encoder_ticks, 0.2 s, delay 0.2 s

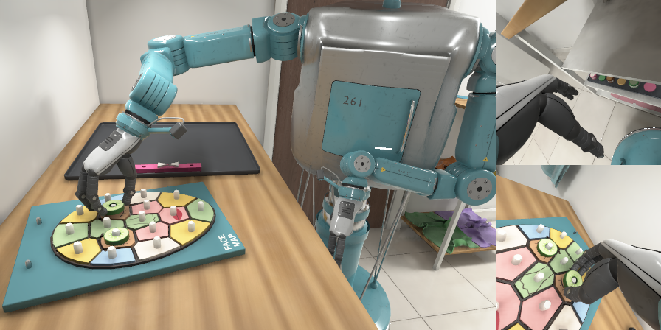R joints 67 70 -66 102 43 -68 69, 549 -440 847, 0 0 -100, 87 -50 0, 32, tips 15 23 124, 24 69 125, 6 70 125. L joints 16 10 -75 109 -20 -93 73, 267 -21 654, -14 0 -99, -99 0 14, 96, tips 15 12 123, 21 -106 124, 4 -106 125. Torso joints 239. Base. Camera 975 -53 1181, -87 -26 -42, -31 95 6
2805,2847,1299,3210,2539,1279,2829,32,15,23,124,24,69,125,6,70,125,2230,2160,1197,3290,1818,989,2878,96,15,12,123,21,-106,124,4,-106,125,239,0,0,2048

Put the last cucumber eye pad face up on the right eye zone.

2796,2844,1296,3205,2531,1289,2835,17,15,29,123,24,66,125,6,66,124,2230,2160,1197,3290,1818,989,2878,96,15,12,123,21,-106,124,4,-106,125,239,0,0,2048
